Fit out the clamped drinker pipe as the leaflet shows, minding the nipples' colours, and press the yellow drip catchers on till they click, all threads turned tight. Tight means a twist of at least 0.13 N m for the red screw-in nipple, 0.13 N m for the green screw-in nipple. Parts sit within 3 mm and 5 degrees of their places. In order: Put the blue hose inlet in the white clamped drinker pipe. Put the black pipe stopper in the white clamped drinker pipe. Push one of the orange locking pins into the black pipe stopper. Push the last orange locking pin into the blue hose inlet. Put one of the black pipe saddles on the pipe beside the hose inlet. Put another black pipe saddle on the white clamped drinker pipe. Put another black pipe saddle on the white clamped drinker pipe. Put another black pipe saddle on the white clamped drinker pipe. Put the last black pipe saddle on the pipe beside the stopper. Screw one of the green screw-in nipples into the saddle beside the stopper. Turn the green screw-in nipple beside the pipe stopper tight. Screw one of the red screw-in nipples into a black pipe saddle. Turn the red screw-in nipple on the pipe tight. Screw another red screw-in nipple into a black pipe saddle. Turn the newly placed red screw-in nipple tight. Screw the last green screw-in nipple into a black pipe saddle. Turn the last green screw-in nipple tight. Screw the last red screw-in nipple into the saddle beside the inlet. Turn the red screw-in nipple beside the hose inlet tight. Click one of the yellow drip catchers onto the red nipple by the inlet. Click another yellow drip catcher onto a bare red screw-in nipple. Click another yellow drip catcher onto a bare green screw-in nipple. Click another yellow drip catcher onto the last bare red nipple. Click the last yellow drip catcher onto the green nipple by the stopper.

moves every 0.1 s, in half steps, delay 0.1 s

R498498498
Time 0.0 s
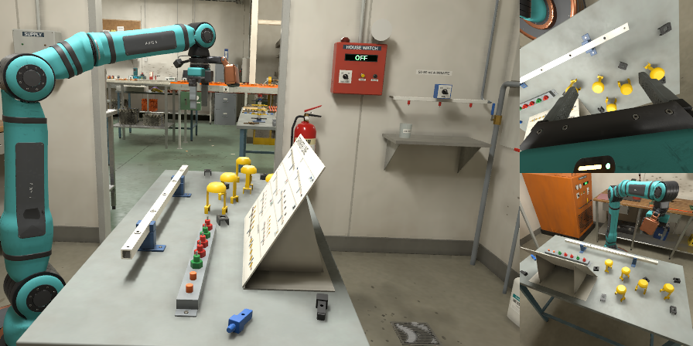C514 R452541625500600500517500599110

E503510
E511535
E521569
E530601
E535617
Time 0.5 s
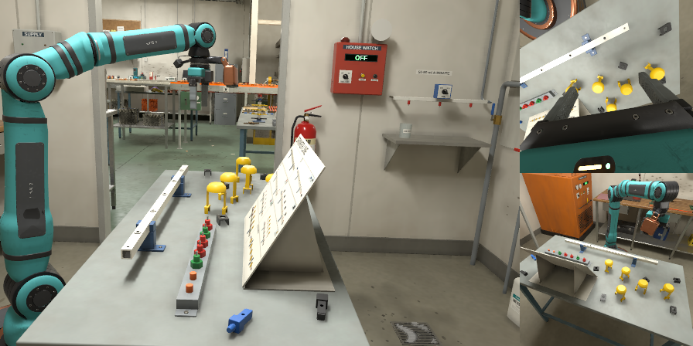C514 R452541625500600500517500599110

E534614
E528591
hold
hold
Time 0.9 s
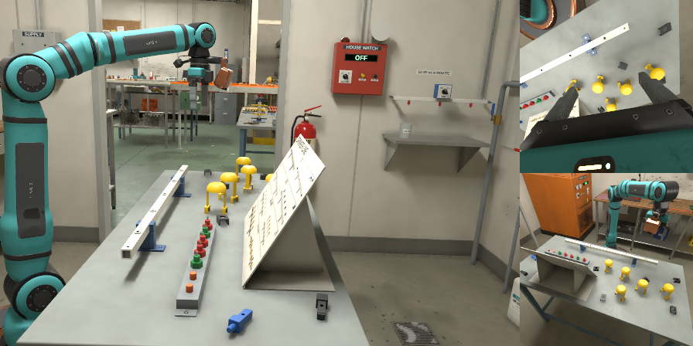C514 R452541625500600500517500599110

hold
hold
hold
hold
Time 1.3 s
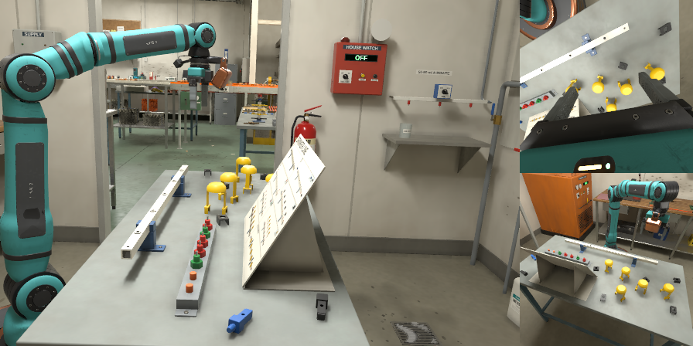C514 R452541625500600500517500599110

hold
R492500487
R487502470502498498500
R476506441501496494500
R465512413502492489500
R455516386504488485500
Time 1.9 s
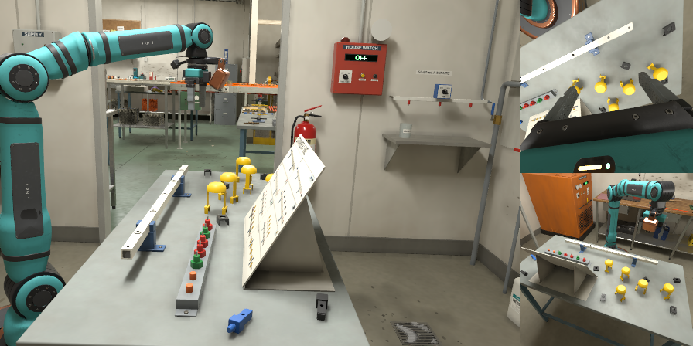C514 R450542618502600501515499599110

R447518366503484481500
R444518356503480475500
R442520351501478474500
R442520350502476472500
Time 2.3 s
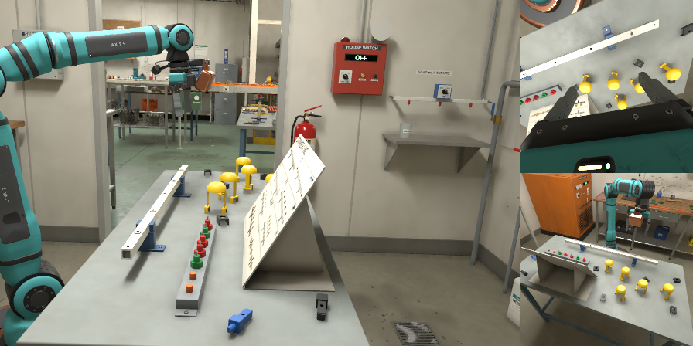C514 R441546595513599504505496600110

R443520350501476470500
R444520351500478470500
R444520354499478470500
R446520362498480474500
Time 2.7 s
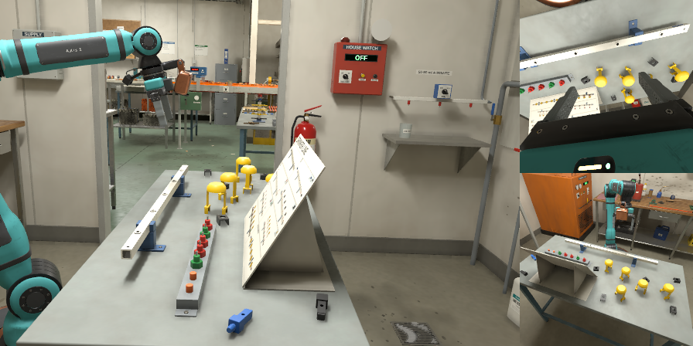C514 R433549571528596507491495599110

R450522373496482476500
R456524384497486479500
R464526395497490483500
R471526410498492487500
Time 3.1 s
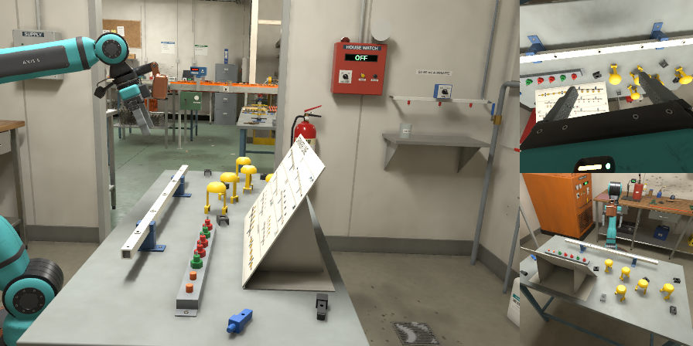C514 R425553551539591510481498598110

R482526433498496491500
R492524458
R499516477
R502508490498500500500
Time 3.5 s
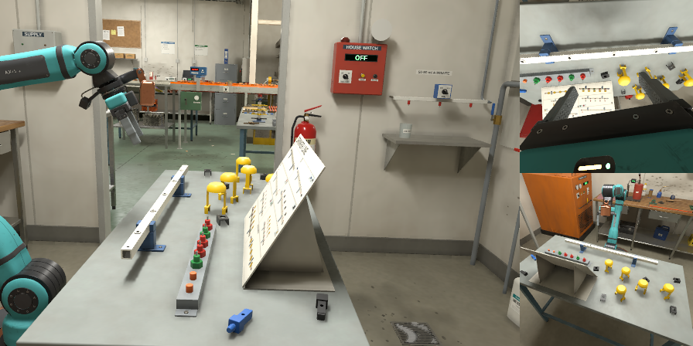C514 R423558543543590510479499598110

hold
hold
hold
R508502490500498500460
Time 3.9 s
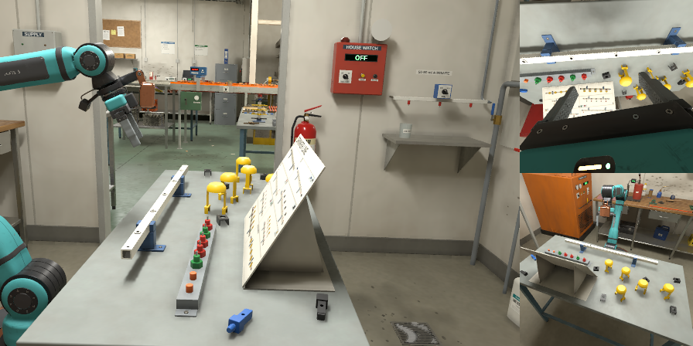C514 R423558542543590509479500598110

R516508473498496502460
R532518448495494503460
R547528427495492505460
R562538402492488506476
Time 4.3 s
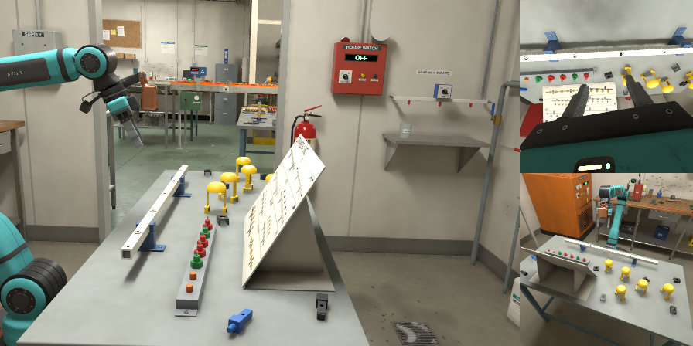C514 R427560535541591509476501597045

R572544384490484508500
R580546370485480510500
R584548362484476512500
R586548358483472513500
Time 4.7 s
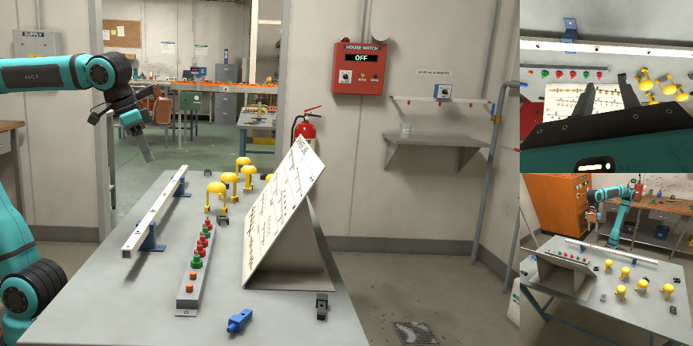C514 R439567516536593507466506594042

R584550356482470515500
R583550357481468516500
R582548357481466518500
R584548357482466518500
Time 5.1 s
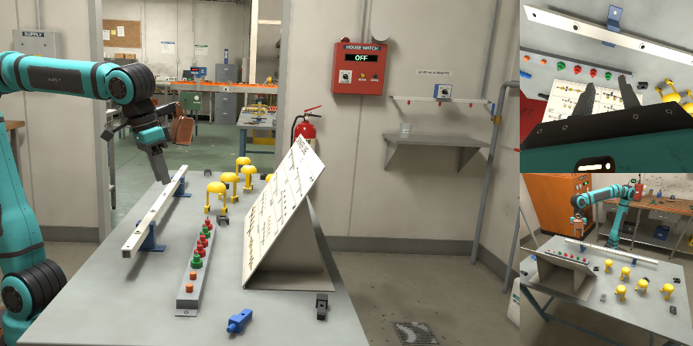C514 R452576493526596504449510586042

R585548357483464518500
R584548356483464518500
R582548359486464519500
R583548358486466520500
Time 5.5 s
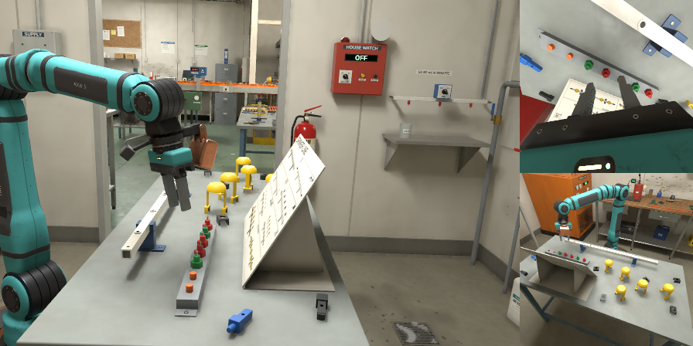C514 R466583470516599500432511573042

R582548360487466520500
R582550360488466520500
R582550362489468518500
R582552362491470517500
